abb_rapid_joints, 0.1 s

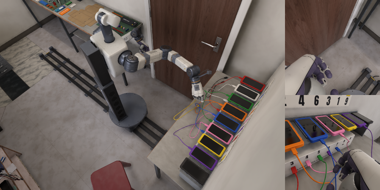R joints 70 -5 81 105 -81 -60 47, 363 -670 941, 27 -28 -92, -70 -71 1, 14, tips 17 26 106, 17 68 108, 7 44 74, -10 40 66, -21 39 60. L joints 15 27 -27 126 52 -96 54, 365 63 842, -51 -44 -74, -86 21 46, 14, tips 17 -26 106, 17 -67 108, 7 -43 74, -10 -40 66, -21 -39 60. Torso joints 663. Base. Camera -317 -1032 2104, 26 48 -84, 79 -60 -10
T_ROB_R: MoveAbsJ [70.5,-4.6,80.6,104.8,-81.3,-59.5,46.7], vmax, fine, tool0;
T_ROB_R: g_MoveTo 14.4;
T_ROB_R: Set_thumb [17.5,26.4,106.5];
T_ROB_R: Set_index [17.3,68.0,108.1];
T_ROB_R: Set_middle [6.6,43.6,74.1];
T_ROB_R: Set_ring [-9.8,40.0,65.7];
T_ROB_R: Set_little [-21.4,39.1,59.6];
T_ROB_L: MoveAbsJ [14.8,27.0,-27.0,126.3,51.9,-96.5,54.4], vmax, fine, tool0;
T_ROB_L: g_MoveTo 14.1;
T_ROB_L: Set_thumb [17.1,-26.2,106.2];
T_ROB_L: Set_index [17.2,-67.3,107.8];
T_ROB_L: Set_middle [6.5,-43.2,74.4];
T_ROB_L: Set_ring [-9.7,-39.9,65.9];
T_ROB_L: Set_little [-21.3,-38.8,59.7];
Set_torso [662.7];
Set_base [0.0,0.0,0.0];

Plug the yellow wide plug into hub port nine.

T_ROB_R: MoveAbsJ [66.2,-8.3,78.2,110.5,-70.3,-61.5,36.4], vmax, fine, tool0;
T_ROB_R: g_MoveTo 14.6;
T_ROB_R: Set_thumb [17.5,26.2,106.5];
T_ROB_R: Set_index [17.3,68.0,108.0];
T_ROB_R: Set_middle [6.6,43.5,73.4];
T_ROB_R: Set_ring [-9.9,39.9,65.7];
T_ROB_R: Set_little [-21.2,39.1,59.7];
T_ROB_L: g_MoveTo 14.5;
T_ROB_L: Set_thumb [17.1,-25.6,106.8];
T_ROB_L: Set_index [17.1,-67.2,107.9];
T_ROB_L: Set_middle [6.6,-43.3,74.6];
T_ROB_L: Set_little [-20.8,-38.8,59.1];
Set_base [0.0,-0.2,0.0];
